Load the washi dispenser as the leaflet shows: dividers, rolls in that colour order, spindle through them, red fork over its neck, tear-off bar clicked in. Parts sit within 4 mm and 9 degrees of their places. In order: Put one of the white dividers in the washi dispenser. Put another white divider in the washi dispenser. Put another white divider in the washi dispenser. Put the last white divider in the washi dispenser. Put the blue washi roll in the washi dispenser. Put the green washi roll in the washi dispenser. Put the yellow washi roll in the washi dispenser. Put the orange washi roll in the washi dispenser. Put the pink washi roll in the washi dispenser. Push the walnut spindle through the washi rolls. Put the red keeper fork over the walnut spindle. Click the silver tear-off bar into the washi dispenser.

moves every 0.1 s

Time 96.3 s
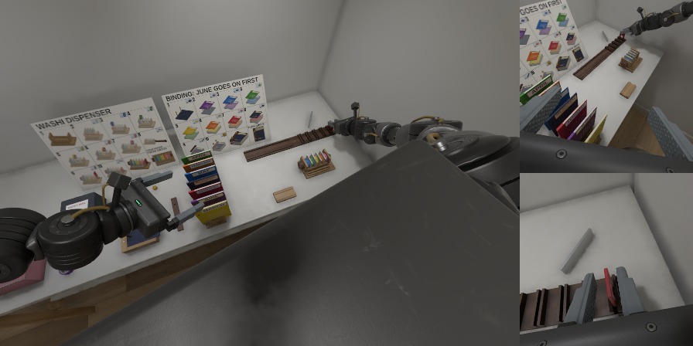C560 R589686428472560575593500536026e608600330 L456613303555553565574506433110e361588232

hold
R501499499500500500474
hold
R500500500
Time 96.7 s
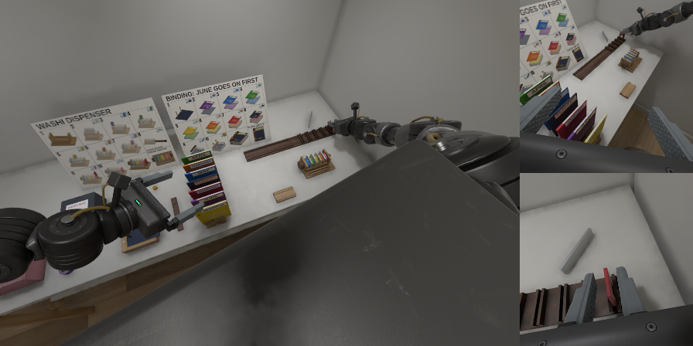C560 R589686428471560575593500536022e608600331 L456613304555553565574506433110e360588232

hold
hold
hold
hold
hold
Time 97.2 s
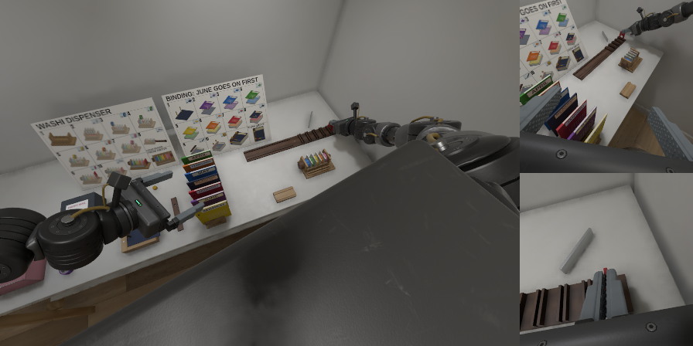C560 R589686428471560575593500536003e608600331 L456613304555553565574506433110e361588232

R500488500
R500475498
R498463490
R495460478
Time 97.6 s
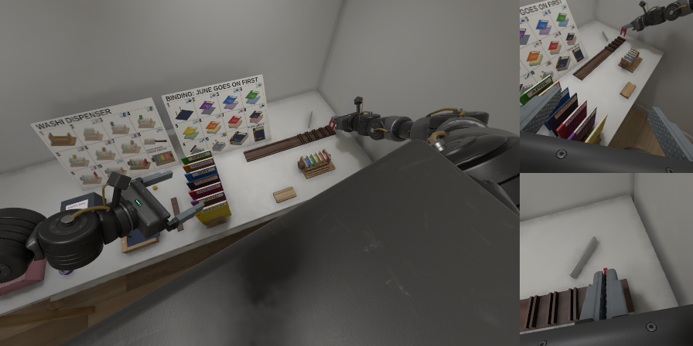C560 R588675426472560575594499535003e615592329 L456613303555553565574506433110e361588232

R491468464
R488481454
R486494449
R486499448
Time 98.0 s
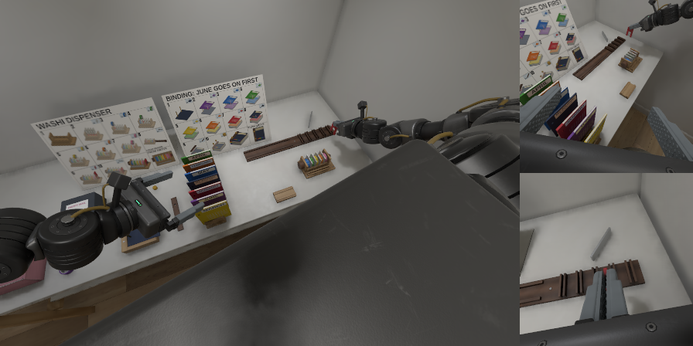C560 R584668408472560575593499536003e627579324 L456613304555553565574506433110e361588232

R486502446
R487502447500500501500
R489504455
R491507464
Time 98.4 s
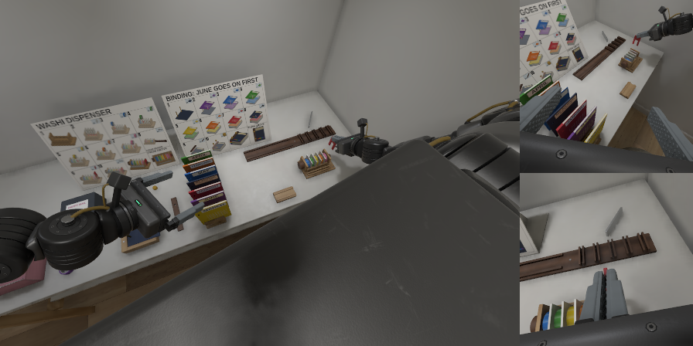C560 R579669388472560575593500536003e631575320 L456613304555553565574506433110e361588232

R494508480
R497508492
R500506499
hold
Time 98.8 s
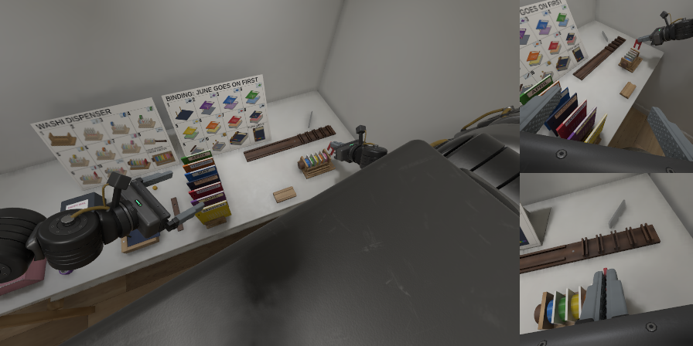C560 R578672384471560575593500536003e631578318 L456613303555553565574506433110e361588232

R500500499
hold
hold
hold
R500504500
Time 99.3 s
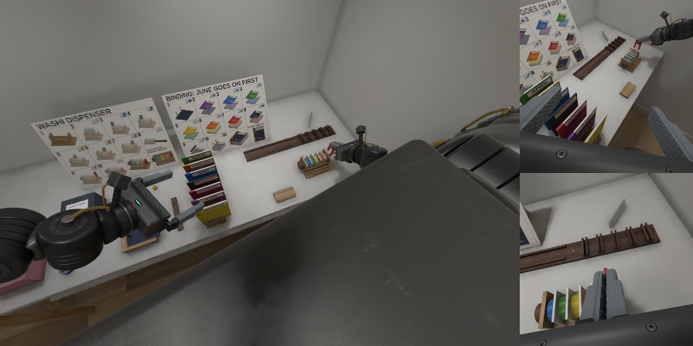C560 R578672384471560575593500536003e631578318 L456613304555553565574506433110e361588232

R499508500
R498511500
R499510500
R499510499
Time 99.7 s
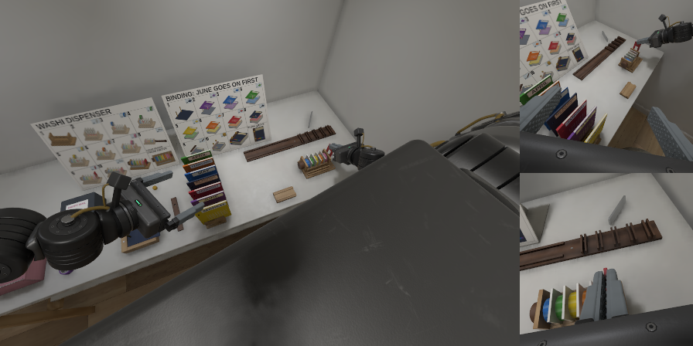C560 R578676384471560575593500536003e630582318 L456613304555553565574506433110e360588232

R500511499
R500513500
R500515500
R500516500
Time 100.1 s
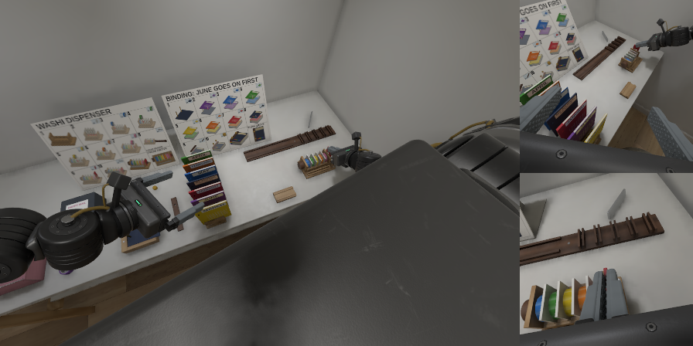C560 R577681384471560575593500536003e628586317 L456613304555553565574506433110e360588232

R501514500
R500508499
hold
hold
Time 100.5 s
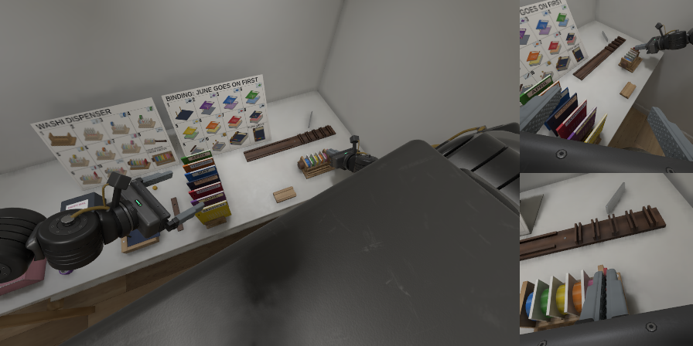C560 R578685384471560575593500536003e627590316 L456613303555553565574506433110e360588232

R500500500500500500512
hold
hold
hold
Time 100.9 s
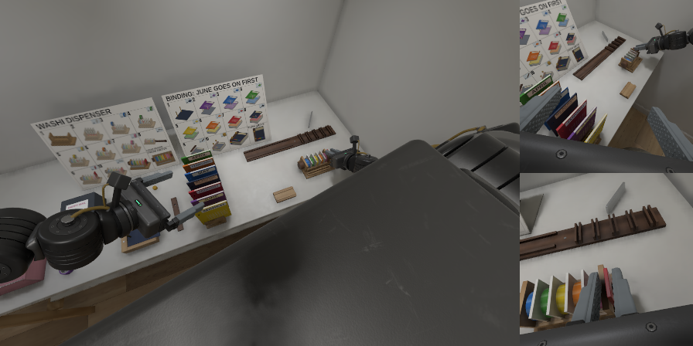C560 R578685384471560575593500536015e627590316 L456613303555553565574506433110e360588232

hold
hold
R500488500
R499477504500501500518
R497473519499505500500
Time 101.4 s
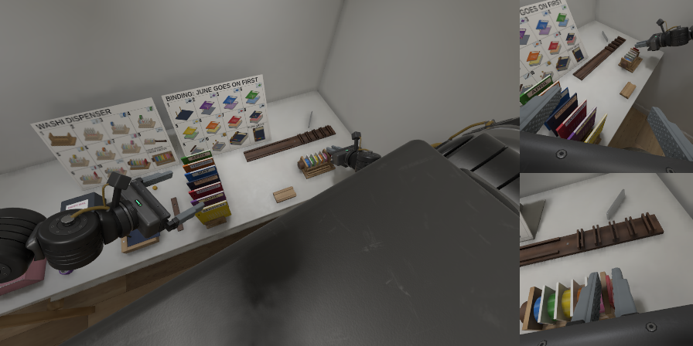C560 R577679385472560575594500535018e628586317 L456613304555553565574506433110e360588232

R493479535499510500500
R491485548499514499500
R490493552498516499500
R490495555498517500500
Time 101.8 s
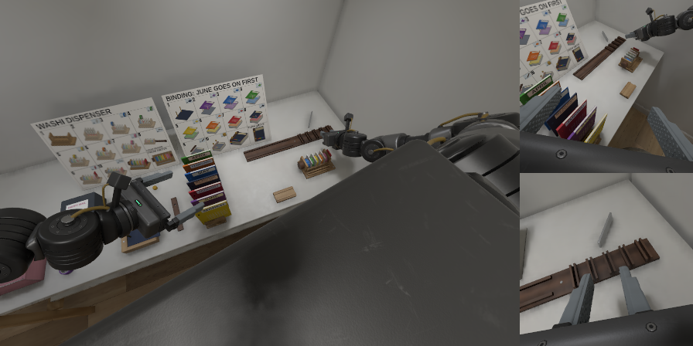C560 R574674404488562578599500516033e624587322 L456613303555553565574506433110e361588232

R490496554498517500500
R489495553498517500500
R489495553498517499500
R489495553499517499500
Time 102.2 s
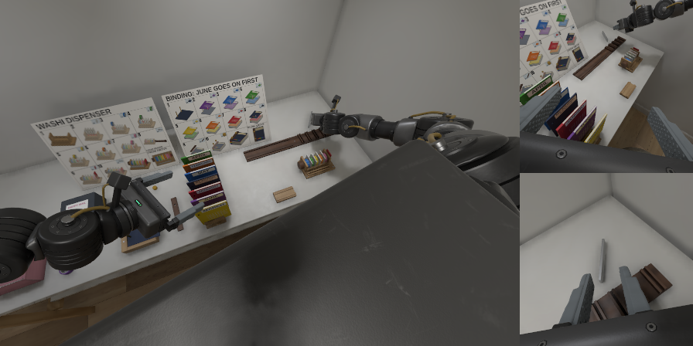C560 R570672427506563577600500492033e610597331 L456613304555553565574507433110e360588232

R490496550499516499500
R492497540499513500500
R494498528499509500500
R498499515499505500500
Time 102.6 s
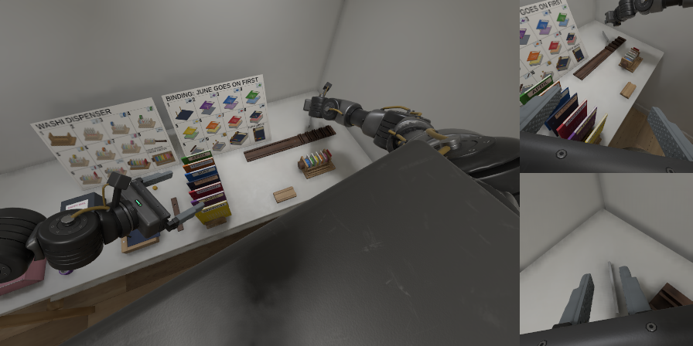C560 R567671441519565574597500476033e593602339 L456613303555553565574506433110e361588232

hold
R501499500
hold
hold
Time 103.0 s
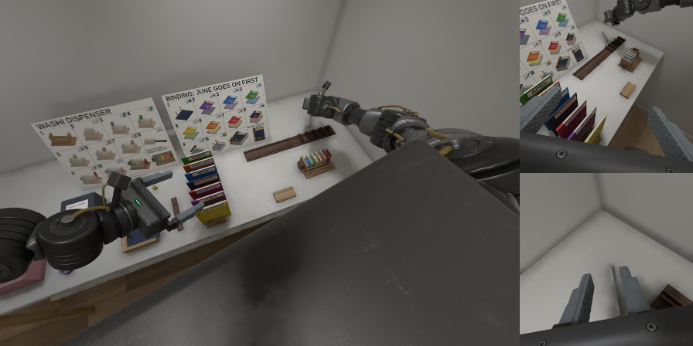C560 R567671442519565574597500475033e590602341 L456613304555553565574506433110e360588232

R500502500 L499502500
R500508500e500508501 L500509500e500508500
R500517500e500517501 L500517500e500517500
R500525499e499523500 L500524500e501525499
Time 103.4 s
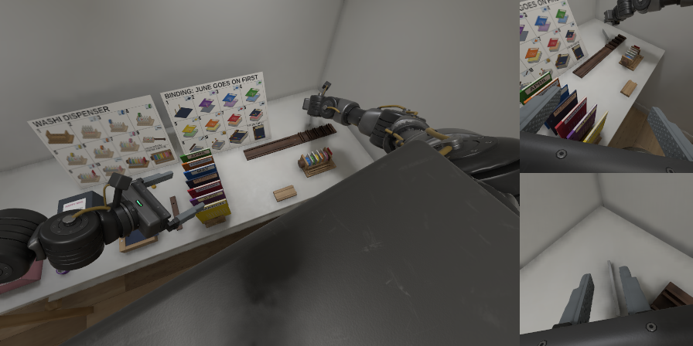C560 R567672442519565574597500475033e590601341 L456614304555553565574506433110e361587232

R500526500e498523500 L500525500e501526497
R500524500e498522500 L500524500e501524498
R499521500e499522500 L500522499e500522499
R499519500e501521500 L500520499e500520501
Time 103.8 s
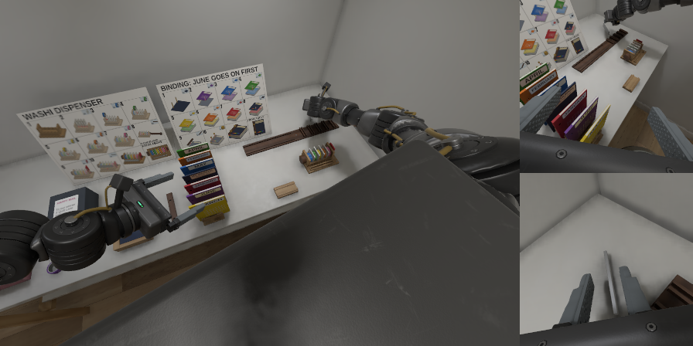C560 R567673442519565574597500475033e589601341 L456615303555553565574506433110e361589231

R500515499e504520500 L500515499e498515505
R500507500e504511500
hold
hold
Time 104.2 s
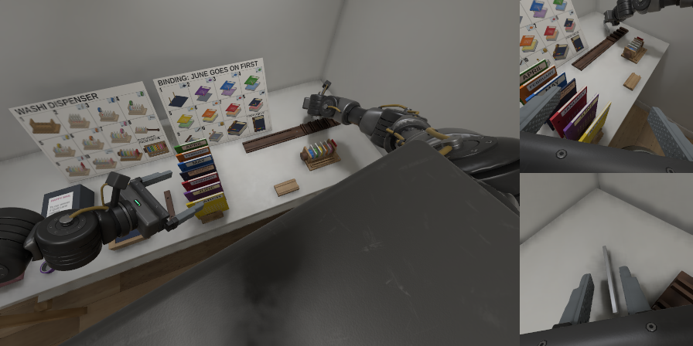C560 R567671442519565574597500475033e591602340 L456613303555553565574506433110e360588232

hold
L500501500
hold
R501501497
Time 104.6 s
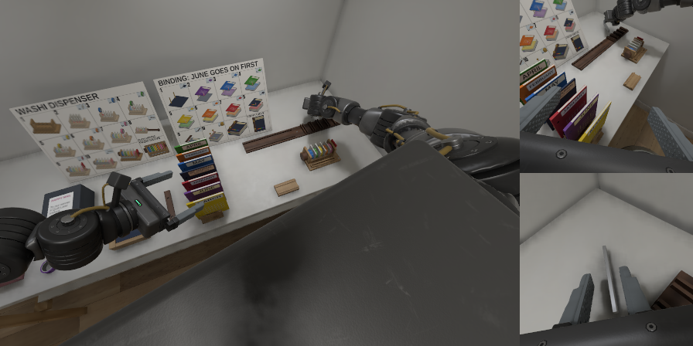C560 R567671442519565574597500475033e590602341 L456613304555553565574506433110e361588232

R502500493
R502500491501500500500
R501500493
R501501495
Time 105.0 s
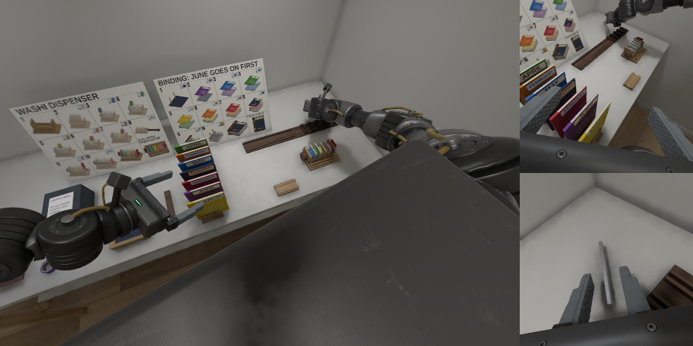C560 R567671439519564574597500475033e593602339 L456613304555553565574506433110e360588233

hold
R500500500
hold
hold
R501508505500501500500
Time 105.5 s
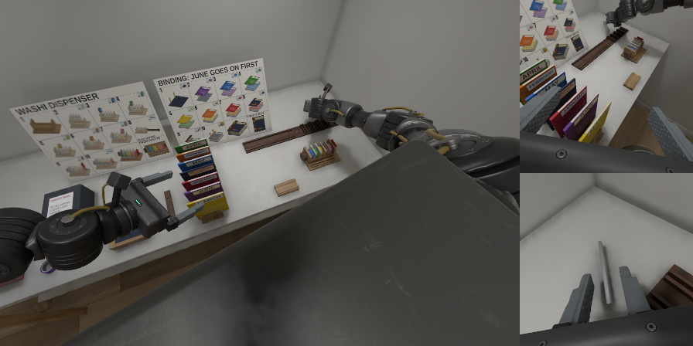C560 R567671439519564574597500475033e594602339 L456613304555553565574506433110e360588232

R503515510
R503520512
R503518511
R501511506
